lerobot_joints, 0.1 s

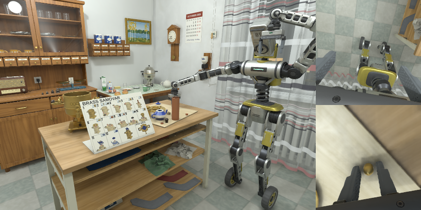R joints 46 66 -54 45 82 -75 82, 398 -622 24, 0 0 -100, -96 29 0, 28. L joints 158 33 -112 94 146 -107 58, 307 148 528, 0 0 -100, 0 -100 0, 110. Torso joints 467. Base. Camera 1572 691 524, -57 -77 -27, -80 60 -1
{"right_j1.pos": 45.7, "right_j2.pos": 65.9, "right_j3.pos": -54.0, "right_j4.pos": 45.1, "right_j5.pos": 82.1, "right_j6.pos": -74.5, "right_j7.pos": 81.7, "right_grip.pos": 25, "left_j1.pos": 158.3, "left_j2.pos": 33.3, "left_j3.pos": -111.9, "left_j4.pos": 93.6, "left_j5.pos": 146.2, "left_j6.pos": -106.7, "left_j7.pos": 57.5, "left_grip.pos": 100, "t1.pos": 466.6, "forward.pos": 0.0, "left.pos": 0.0, "turn_left.pos": 0.0}

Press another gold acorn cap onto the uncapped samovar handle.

{"right_j1.pos": 45.6, "right_j2.pos": 65.8, "right_j3.pos": -54.0, "right_j4.pos": 45.1, "right_j5.pos": 82.0, "right_j6.pos": -74.3, "right_j7.pos": 81.6, "right_grip.pos": 25, "left_j1.pos": 158.3, "left_j2.pos": 33.3, "left_j3.pos": -111.9, "left_j4.pos": 93.6, "left_j5.pos": 146.2, "left_j6.pos": -106.7, "left_j7.pos": 57.5, "left_grip.pos": 100, "t1.pos": 466.6, "forward.pos": 0.2, "left.pos": 0.0, "turn_left.pos": 0.0}
